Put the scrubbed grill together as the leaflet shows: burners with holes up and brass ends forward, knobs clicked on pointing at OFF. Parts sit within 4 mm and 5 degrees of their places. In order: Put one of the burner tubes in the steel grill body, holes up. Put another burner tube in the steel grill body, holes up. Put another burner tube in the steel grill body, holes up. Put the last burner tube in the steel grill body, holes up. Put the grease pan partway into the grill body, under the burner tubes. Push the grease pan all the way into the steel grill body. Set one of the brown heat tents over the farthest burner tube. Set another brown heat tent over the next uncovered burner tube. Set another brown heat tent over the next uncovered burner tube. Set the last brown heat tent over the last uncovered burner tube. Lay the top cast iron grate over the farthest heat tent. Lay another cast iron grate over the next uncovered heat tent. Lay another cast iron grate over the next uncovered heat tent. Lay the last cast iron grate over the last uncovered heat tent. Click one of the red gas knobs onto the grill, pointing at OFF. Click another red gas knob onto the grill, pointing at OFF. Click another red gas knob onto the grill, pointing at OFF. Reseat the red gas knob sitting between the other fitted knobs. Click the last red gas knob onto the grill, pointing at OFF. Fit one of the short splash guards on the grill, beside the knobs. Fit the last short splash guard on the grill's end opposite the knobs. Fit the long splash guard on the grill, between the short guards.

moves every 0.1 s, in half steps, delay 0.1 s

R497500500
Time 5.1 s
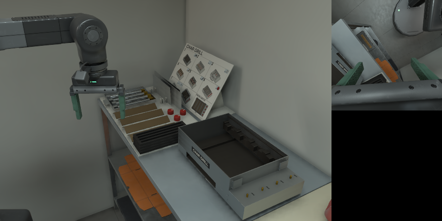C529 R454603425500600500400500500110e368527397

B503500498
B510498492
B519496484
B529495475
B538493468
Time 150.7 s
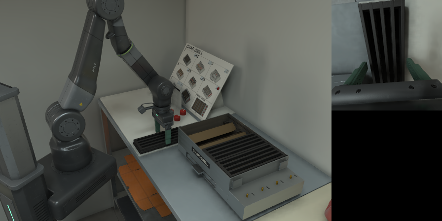C529 R494679511500600500455500589090e450539503

hold
R498500499498500499460
R497500501498500499490
R497500501500500500490
R497500501500500500490
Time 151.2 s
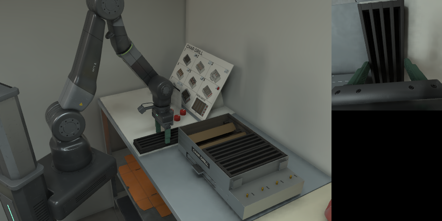C529 R494678512500600500455500589080e450539503

hold
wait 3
R500470500
R500438500
R498410499
R499394497
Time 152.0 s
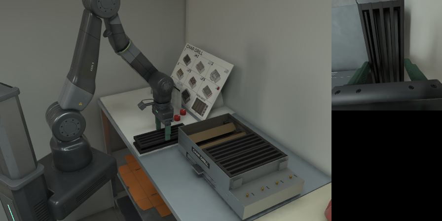C529 R494673512499600500455500589080e445536500

R515396491
R535410482
R563442471501500498500
R584472461
R593488455
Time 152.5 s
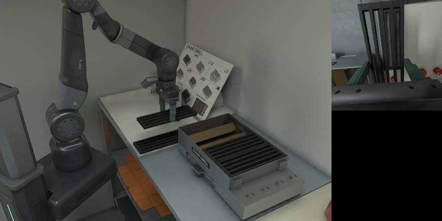C529 R502649508500600500455500589080e433531490

R594490453500500496500
R592490452
R591488454
R591488454
R590490455500500496500
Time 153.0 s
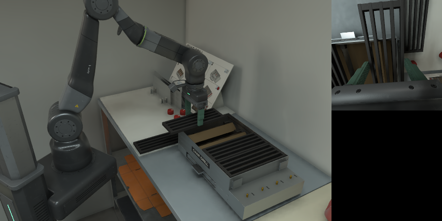C529 R528648495501600501455500589080e451536489

R583492458
R574494462
R556506472
R533516481501500498500
R513508491
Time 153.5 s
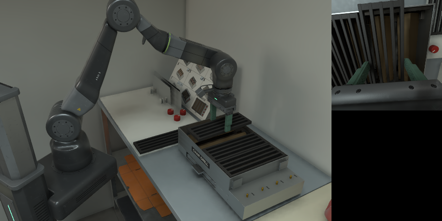C529 R550648484502600501455500589080e467545486

R501498498
hold
hold
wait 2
R496492500
R494492498
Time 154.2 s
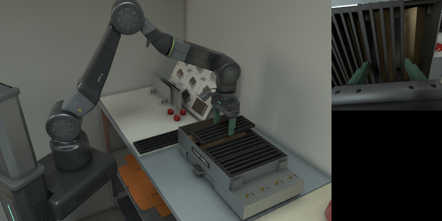C529 R552650483503600502455500589080e469546486

hold
hold
hold
R498508499
R497520498
R495520497
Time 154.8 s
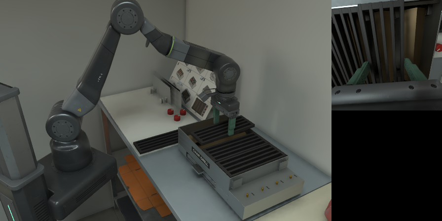C529 R552651483503600502455500589080e469546486

R493510496
R493502496498500499500
R495496497497500501500
R494496498497500501500
R497496498497500501500
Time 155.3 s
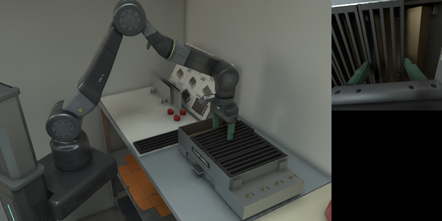C529 R551655483503600501455501589080e470547486

R497496498496500502500
R497496498496500502500
R497496498
R496496500497500501500
hold
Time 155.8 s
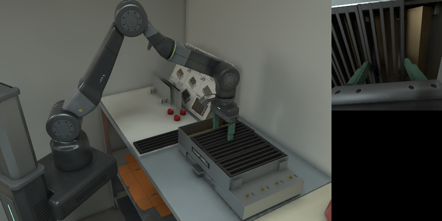C529 R551656482502600498455502589080e471548487

hold
hold
R496498500500500500510
R496498500500500500507
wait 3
R496498500500500500500
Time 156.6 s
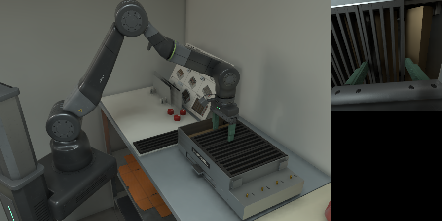C529 R551656482502600497455504589087e471548487

hold
hold
R497470501
R489446502500500500503
R453454515
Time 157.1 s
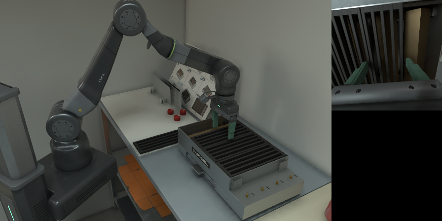C529 R551652482502600497455504589087e470548487

R411480529
R390498535502500501500
R386510534
R386516534502500501500
R386516537502500501500
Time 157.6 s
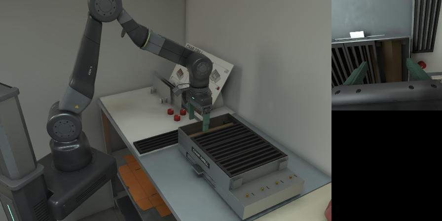C529 R526650490502600498455503589090e452537488

R386516537
R385516536503500502500
R388518535
R394520532
R409526527501500503500
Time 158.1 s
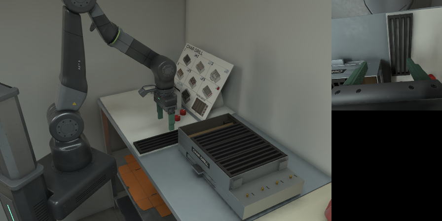C529 R495655500501600499455501589090e433530488

R427532522
R454536516502500501500
R476536508
R491522504
hold
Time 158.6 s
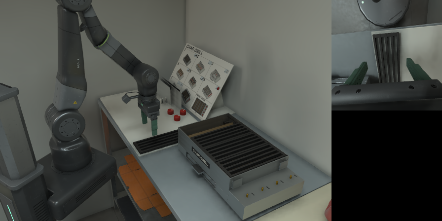C529 R480664505500600500455501589090e428530490

hold
hold
hold
R500500500
R502502501
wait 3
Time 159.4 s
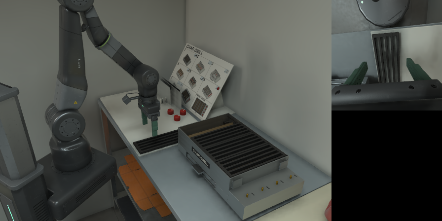C529 R481664505500600500455500589090e430530491

R517522511
R537544521
R548558526
R546558525
R533552519
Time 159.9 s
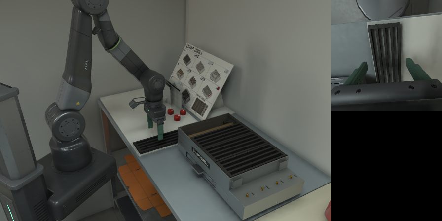C529 R488673509500600500455500589090e441535498

R518542509
R506522502
R500504500
hold
R497498501500500500460
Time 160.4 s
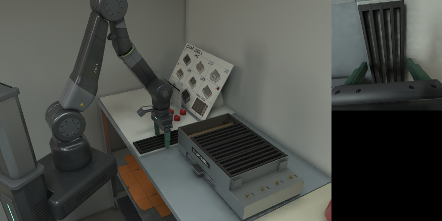C529 R493682511500600500455500589090e452540505

R498500499500500500460
R498500499500500500460
R498498499500500500460
R498498499500500500490
R498498499500500500490
R497498501500500500490
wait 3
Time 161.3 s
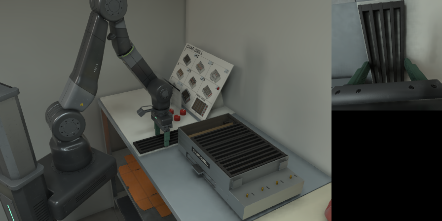C529 R493682511500600500455500589080e452540505

hold
R498468499
R500436500
R498410499
R501394498
R511390498
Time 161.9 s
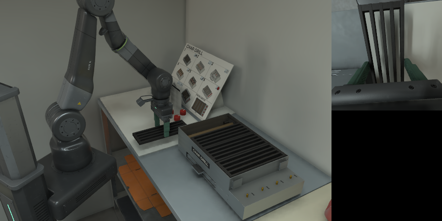C529 R493668511500600500455500589080e443535499

R525398494
R554422489501500498500
R582448483502500497500
R598476480
R601494479
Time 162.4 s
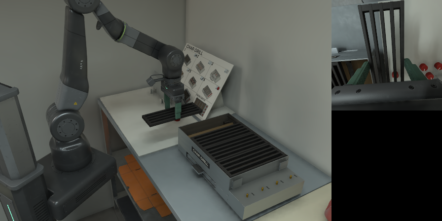C529 R507647508500600501455500589080e434531490

R601502479499500497500
R599504478500500496500
R592504478502502497500
R583502482502502497500
R566500485
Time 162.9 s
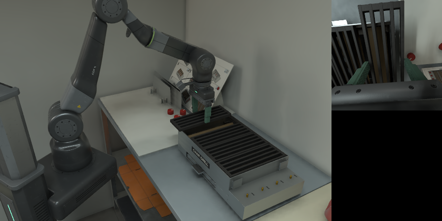C529 R535649503502600502455499590080e455539493

R549500491
R525498494
hold
R496492500
hold
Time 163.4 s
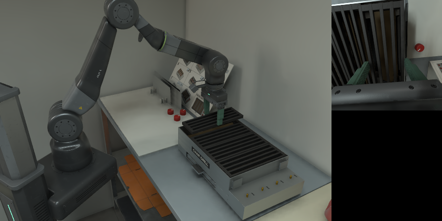C529 R544650501503600502455500590080e463544493

hold
hold
R496494500
hold
R496492500
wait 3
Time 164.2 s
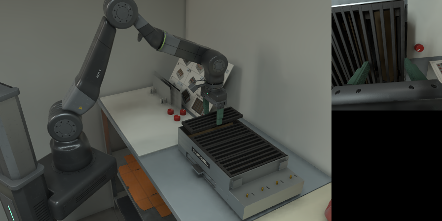C529 R544650501503600502455500590080e463543493

R496510500
R496522500
R496520500
R494508498
R492502497498500499500
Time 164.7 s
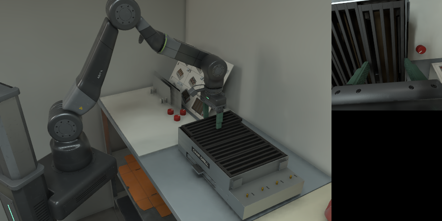C529 R544655501503600502455500590080e465545493

R495498497
R497496498497500501500
R497496498496500502500
R497498501494500501500
R497498501494500501500
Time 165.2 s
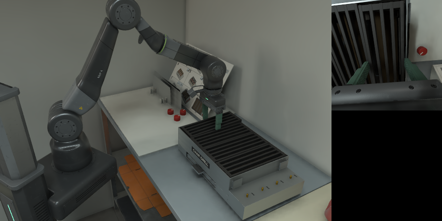C529 R543655501503600500455501589080e465545494

R497500501496500502500
R498502499496500502500
hold
hold
R497498498
R497494498500500500500
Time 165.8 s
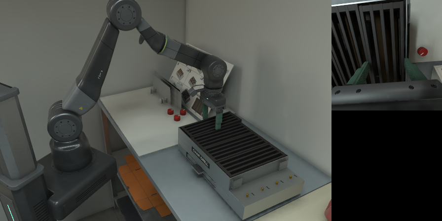C529 R543655501501600498455502589080e466545494

R494494498
R492494497497500501500
R492496497
R496496500499500502500
R498496499499500502500
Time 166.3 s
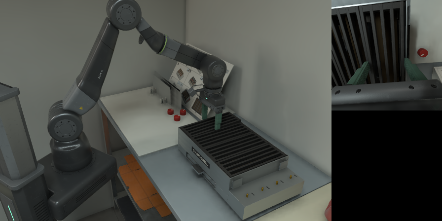C529 R542656500501600497455503589080e465545495

R498496499499500502500
R498496499499500502500
R498496499497500501500
hold
hold
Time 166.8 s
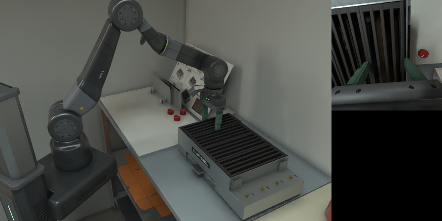C529 R543656500499600495455504589080e466546495

R497500501500500500510
R497500501500500500507
hold
hold
hold
hold
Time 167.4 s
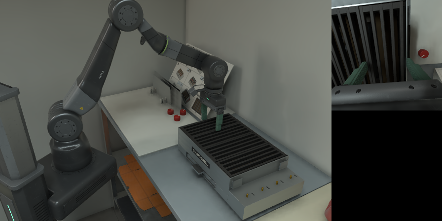C529 R542656500499600495455503589087e467546495

hold
hold
R492476509
R482458524502500497460
R460470555506498490460
R439494585509498486460
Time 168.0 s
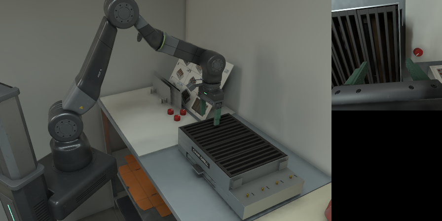C529 R540651504501600497455503589087e463544495

R431506601510496485500
R429510604511496483463
R429510604512496484500
R427510603512496484500
R428516601512496484500
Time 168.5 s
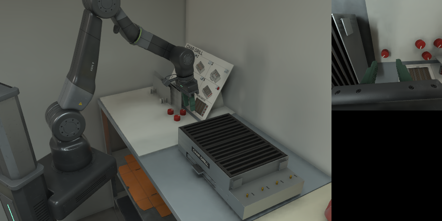C529 R521653532516599506452502588042e447537502

R433522597511496486500
R445538579509498489500
R459550557508498491500
R477552533
R490544512
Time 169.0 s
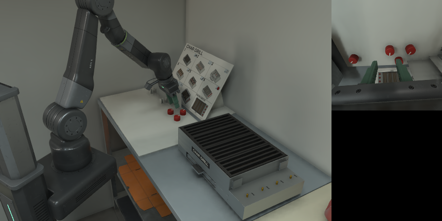C529 R507663554526595515450501587042e440538511

R498526503
R498508499
hold
hold
hold
hold
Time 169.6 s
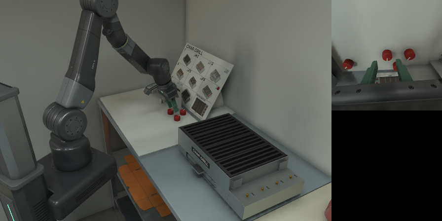C529 R506668555526595515450500587042e442540515

R499498497501500498500
hold
hold
hold
R506520506500514500500
R511542512500528500500
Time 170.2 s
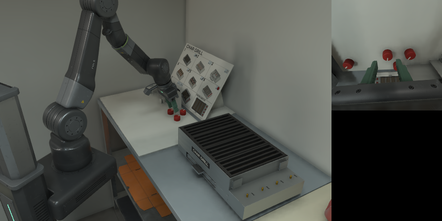C529 R506668555527595515450500587042e442540515

R513548513500524500500
R512544508500514500500
R510538504
R508530503
R504516500
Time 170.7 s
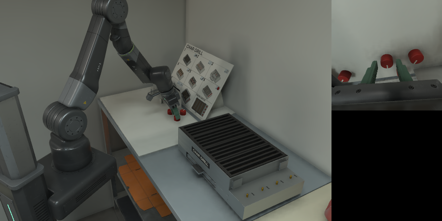C529 R510680557529595510466500594042e450548524

hold
hold
R498498499500500500460
R498500499500500500460
R498500499500500500460
